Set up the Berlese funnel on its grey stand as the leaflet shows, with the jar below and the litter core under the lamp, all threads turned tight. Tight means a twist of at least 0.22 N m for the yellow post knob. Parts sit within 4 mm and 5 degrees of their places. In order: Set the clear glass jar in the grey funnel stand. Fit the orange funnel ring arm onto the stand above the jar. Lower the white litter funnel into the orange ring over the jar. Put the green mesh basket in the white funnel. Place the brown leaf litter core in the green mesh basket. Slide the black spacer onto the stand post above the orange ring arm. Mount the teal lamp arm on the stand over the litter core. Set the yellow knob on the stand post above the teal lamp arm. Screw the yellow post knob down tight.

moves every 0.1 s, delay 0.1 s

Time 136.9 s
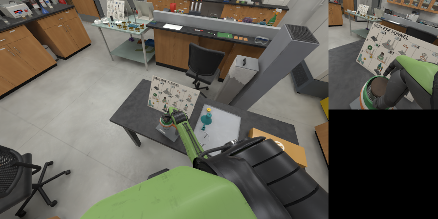C556 R506673352467594506517499599044t515506624i515587626m506543573r490540565e547634257

hold
hold
R500492500
R500484500
R500476500
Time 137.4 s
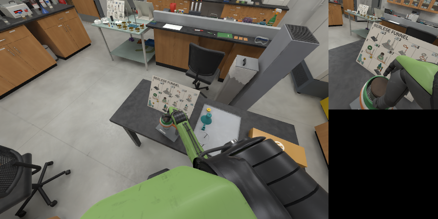C556 R506670352468594506517499599044t515507624i515587626m506543574r490540566e548634257

R502473501501501500500
R515480507506504502500
R530492514510507503500
R539502517511508505500
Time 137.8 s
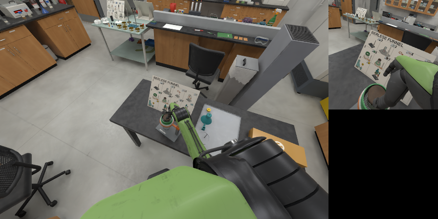C556 R511661354467593514522493597044t515507624i515587626m506543574r490540566e556633258

R541508519511508506500
R537514517509506507500
R531518514506505507500
R523516510504504506500
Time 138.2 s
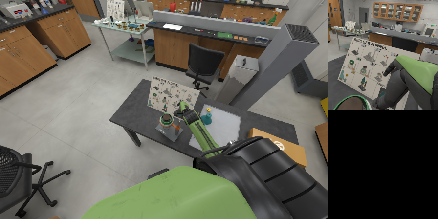C556 R527667363460586531534482592044t515507624i515587626m506543574r490541566e570629258

R516511508503503504500
R509505505
hold
R500500501500500500500
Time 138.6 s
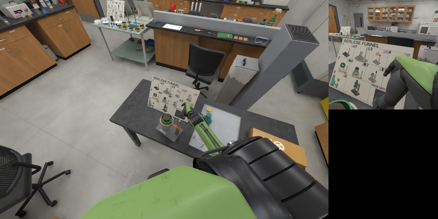C556 R532670365457584534537482591044t515507624i515587626m506543574r490540566e573628258

hold
R500499500
Rt500498500i501503500m500500504
Rt500492500i504509500m499505522
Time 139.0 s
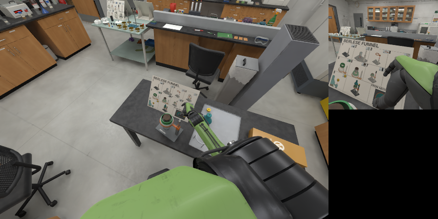C556 R532669365457583534537481591044t515507624i515587626m506543574r490540566e573628258

Rt500486500i506515499m499527543
Rt500484499i506514499m500552544
Ri505509499m501555527
Rt500495499i503504499m501533507
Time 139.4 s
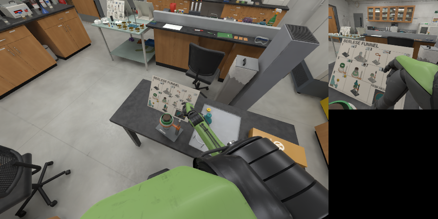C556 R532669365457584534537481591086t515491624i521604625m505580623r490540566e573628258

Rm501516500
Rt500499500
B500500499
B500500493
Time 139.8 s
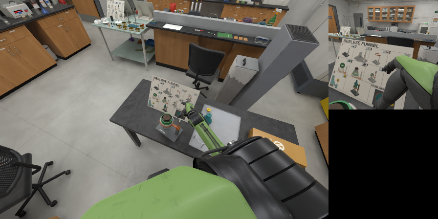C556 R532669365457584534537481591096t515488623i523603625m506605626r490540566e573628258

B500500481
B500500468
R501500499 B500500456
B500500445
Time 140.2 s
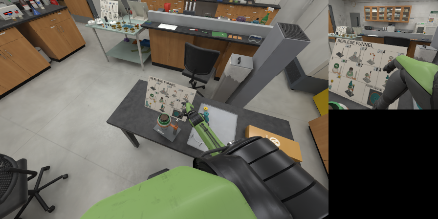C556 R532669365457584534537481591096t515488623i523603625m506606626r490540566e574628257

R501500500 B500500436
R501500500 B500500430
B500500427
B500500426
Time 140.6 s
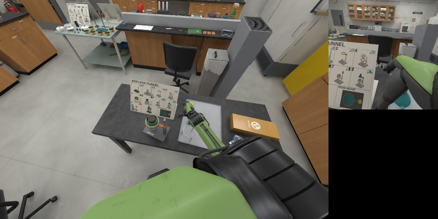C556 R532670365457584534537481591096t515488623i523603625m506606626r490540566e575627256

B500500426
B500500429
B500500435
B500500444
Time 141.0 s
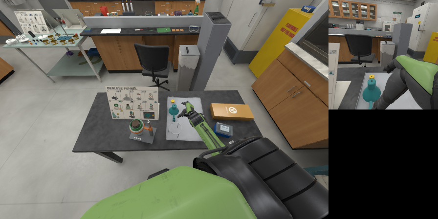C556 R532670365457583534537481591096t515488623i523603625m506606626r490541566e573627258

B500500453
B500500465
B500500477
R499500501 B500500490
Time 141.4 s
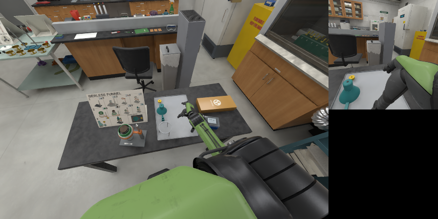C556 R532670365457583534537481591096t515488623i523603625m506606626r490540566e574627258

R498500501
hold
hold
hold
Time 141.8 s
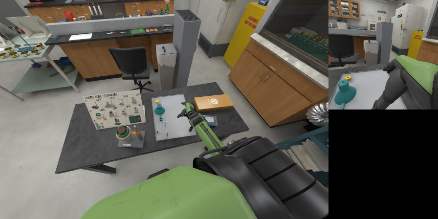C556 R532670365457584534537482591096t515488623i523603625m506606626r490541566e573628258

hold
R507508494500501502500t500509501i501493500m500493499
R515516488500502505500t500514501i501489500m500489499
R523524481499503507500t500514501i500489500m500488500
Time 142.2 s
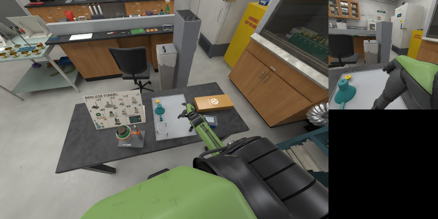C556 R536674362454581535539484590084t515497624i524594626m506597625r490541566e576626256

R528528477499503508500i500490500m500487501
R531531474498503510500t500507501i500488500m500487501
R531531473498504511500t500502499i500489500m500488500
R529529475497504510500t500501498i500496500m500495500
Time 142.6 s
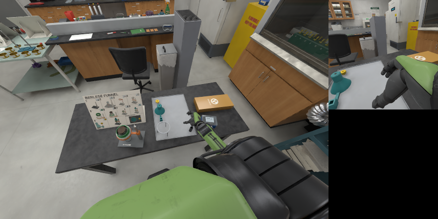C556 R549687350444575535546493589061t515505625i524581626m506582626r490540566e584622249

R526526478497505509500t500506499i500496500m500495500
R520519483498504507500t500509500
R514513488498503504500t500499500i500498500m500498500
R507507494t500504500i500496500m500495499r500500499
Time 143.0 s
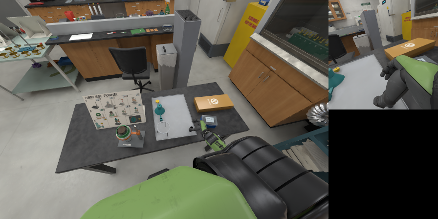C556 R557695344439571536551500586054t515510625i524578626m506579626r490540566e586620246

Ri500499500m500499500r500499500
R500500500500500500500t500504500
Rm500501500
R500501500t500502500i500501500m500501500
R500508500500501500500r500501500
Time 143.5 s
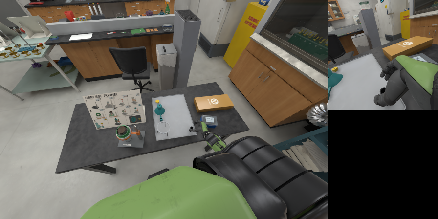C556 R557695344439571536551500586049t515514625i524577626m506577625r490540566e586620246

R500514501
R499516501500501500500
R499516500500501500500
R500515500500501500500
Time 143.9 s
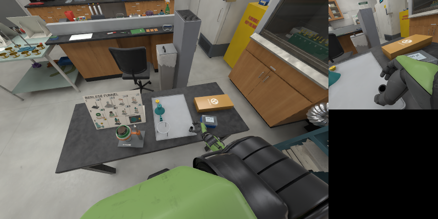C556 R557702344439570537552500585048t515515625i524578626m506578625r490541566e581624248

R500513500500501500500
R500508500
hold
hold
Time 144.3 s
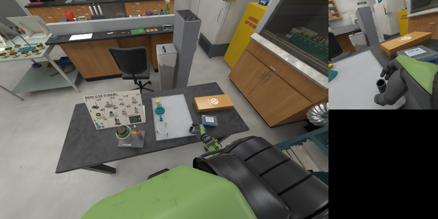C556 R557705344440570538553500585048t515515625i524578626m506578625r490541566e579625250

Rt500505500i500495500m500495500
hold
Rt500505500i500494500m500495500
Rt500505500i500494500m500495500
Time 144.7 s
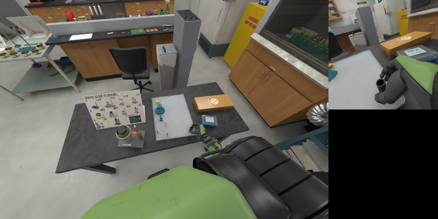C556 R557705344440570538553500585037t515520625i524572626m506573626r490541566e579625250

Rt500505500i500494500m500495500
Rt500505500i500494500m500495500
Rt500505500i500494500m500494500
Rt500505500i500494500m500495500
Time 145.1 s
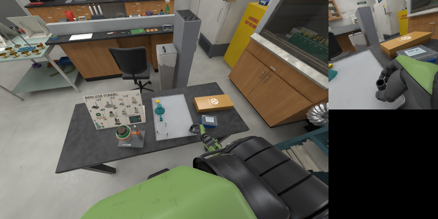C556 R557705344440570538553500585024t515526625i524564626m506566626r490541566e579625250

Rt500506500i500494500m500494500
Rt500501500i500499500m500494500
Rt500503499i500497499m500499499
Rt500511497i499494498m500497498r500500499
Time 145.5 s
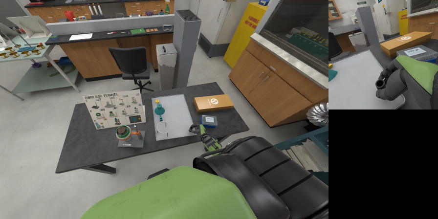C556 R557705344440570538553500585021t515526625i524562626m506562626r490541566e579625250

Rt501520494i498491497m500494496r500500497
Rt502523492i498489496m499491496
Rt502521493r500500497
Ri498488496r500500497
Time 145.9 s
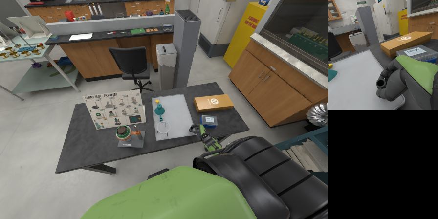C556 R557705344440570538553500585018t515530624i524562625m506562625r490541563e579625250

Rm500491496
Rr500500497
hold
R500498500m500491497r500501497
R500489500
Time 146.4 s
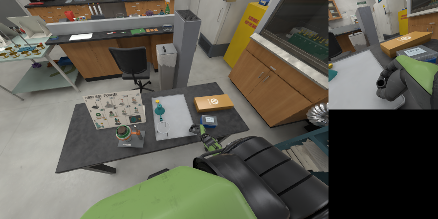C556 R557705344440570538553500585018t515529624i524562625m506562625r490541559e579625250

R499478501500499500500
R495469502500498500500r500501498
R490464503500497500500
R484458505
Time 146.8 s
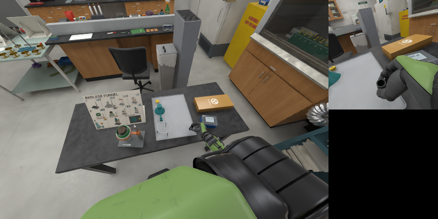C556 R555695344439570536551501586018t515529624i524562625m506562625r490542557e586620246

R479453507500498500500
R478454507
R480459506501499501500
R484468505
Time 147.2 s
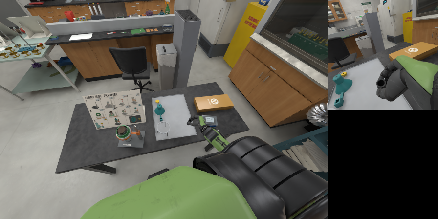C556 R547675347438571534549501587018t515529624i524562625m506562625r490542556e593615246

R489478503
R494489501
hold
hold
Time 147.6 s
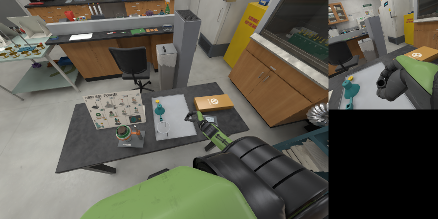C556 R543667348438570535549500587018t515529624i524562625m506562625r490542556e594614247

hold
R500500500 B500500503
B500500515
B500500531
B500500547
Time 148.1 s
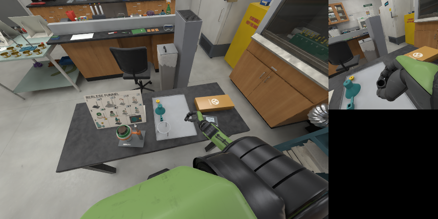C556 R543667348437570535549500587018t515529624i524562625m506562625r490542556e594614249

R498500501 B500500559
B500500566
B500500569
B500500568
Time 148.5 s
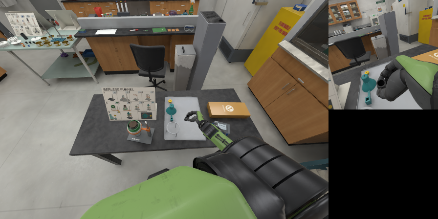C556 R543667348437570535549500587018t515529624i524562625m506562625r490542556e594615247

B500500563
B500500553
B500500541
B500500525
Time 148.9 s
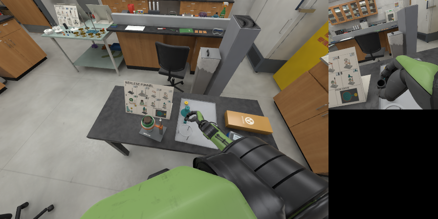C556 R543667348438570535549500587018t515529624i524562625m506562625r490542556e594615248

B500500510
R502499499
hold
R500500500
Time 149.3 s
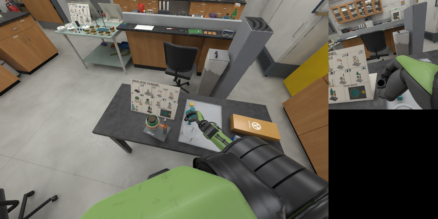C556 R543667348437570535549500587018t515529624i524562625m506562625r490542556e595614247

hold
hold
hold
R489495497499500497500
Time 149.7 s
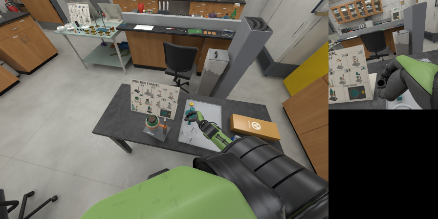C556 R543667348437570535549500587018t515529624i524562625m506562625r490542556e594614247

R476490494498500494500
R465483492498499494500
R458477490498499496500
R457471490498498498500
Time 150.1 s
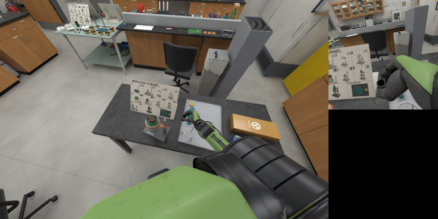C556 R532662346442575532548499588018t515529624i524562625m506562625r490542556e584622244

R458466491
R462462493500497500500
R465460494501496500500
R468462493501495499500
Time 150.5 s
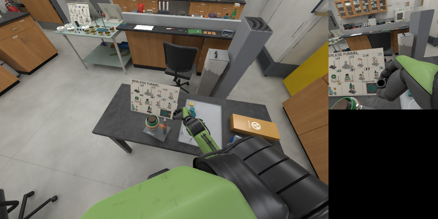C556 R515647342442576530545499589018t515529624i524562625m506562625r490542556e567630244

R472468491500495499500
R477482489498495500500
R482495488497496500500
R490500491
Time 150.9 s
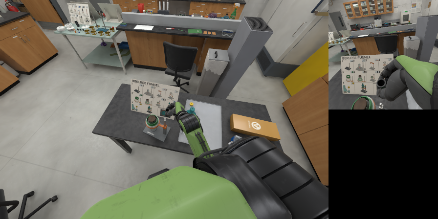C556 R503636338441577524538500592018t515529624i524562625m506562625r490542556e552634244

hold
hold
hold
R499511501499500500500
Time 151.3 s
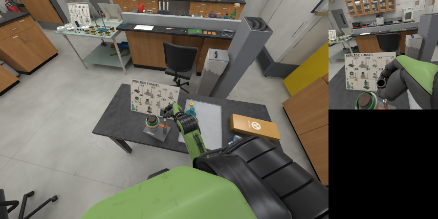C556 R502636337441577524538501593018t515529624i524562625m506562625r490542556e551634243

R499520502
R499520501
R500516500500499500500t503520494m499490496r500501500
R501512500
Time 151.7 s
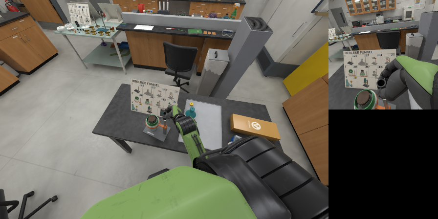C556 R502644337441578523537501593018t515529624i524562625m506562625r490543556e551633240

R500510500
R500510500
R500513500
R501519500
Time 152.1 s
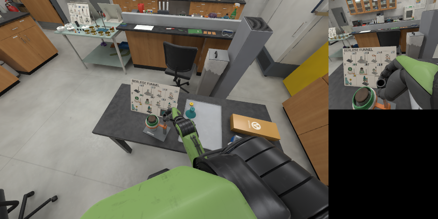C556 R502648337441578522537501593018t516529624i524561625m505561625r490543556e552633238

R500526500
R500529500
R500529500501499500500
R500525500
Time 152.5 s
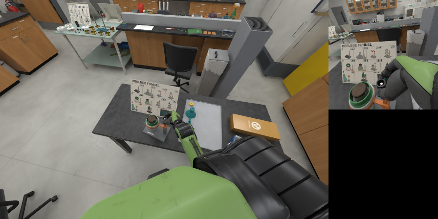C556 R502659337441577522536501593018t516529625i524561625m505561625r490543556e552633236

R500520500500500500500t501521493m501492496
R500514501
R500509501
R500505500
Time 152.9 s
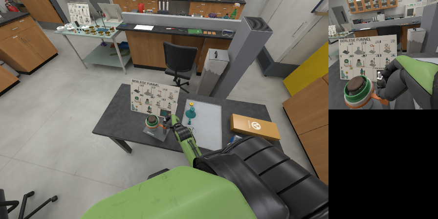C556 R502667337441577522536501593018t516529624i524561625m507561625r490543556e552633235

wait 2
Rt500516496i499492498m499494498
Rt500505499i500497499m500498499
Rt500499500i500501500m500501500
Rt500498500i499502500m500502500
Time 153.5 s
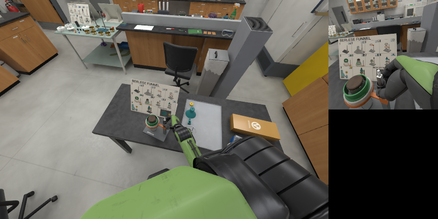C556 R502668337440577522536501593021t516527625i524563626m507563625r490543556e552633235

Rt500497500i499503500m500503500
Rt500496500i500504500m500504500
Rt499492500i500510500m500509501r500498504
Rt499494500r500499505
Rt499497500r500499505
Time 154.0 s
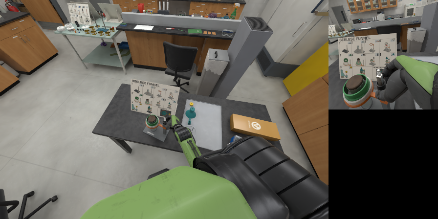C556 R502668337441577522536501593034t516521625i524570626m507570625r490542558e552633235

Rm500502500r500499505
Rr500499505
Rr500499504
hold
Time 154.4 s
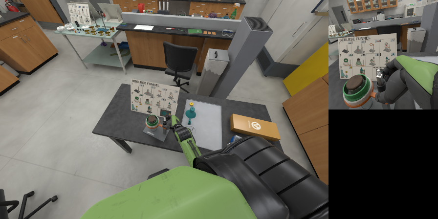C556 R502668337440577522536501593039t515520625i524574626m506573626r490541566e552633235

hold
R500492500
R500482500
R500474500
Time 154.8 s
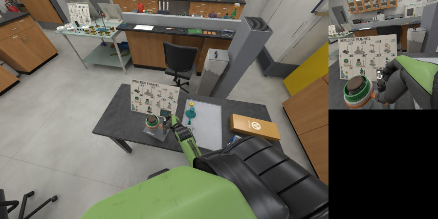C556 R502663337441577522536501593039t515520625i524574626m506573626r490540566e552633235

R504472500500500499500
R520487497498501495500
R536505495497501492500
R544517501494504492500
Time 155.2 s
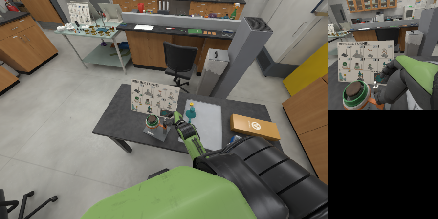C556 R511659336446582521537501593039t515520625i524574626m506573626r490540566e562631237

R544521511492509493500
R540522520491512494500
R538521524491513494500
R538520527492514494500
